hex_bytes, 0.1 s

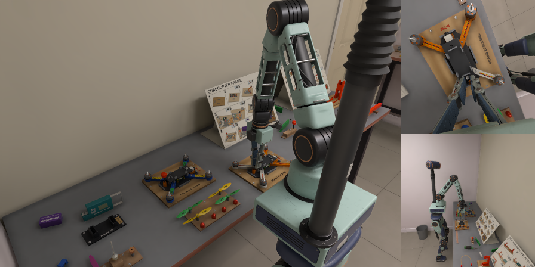R 226 768 1001, 1 100 0, 50 -1 -87, 13. Base. Camera 833, -1 53 85, 100 1 0

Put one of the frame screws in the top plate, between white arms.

80481780080D8025C8E74800800800
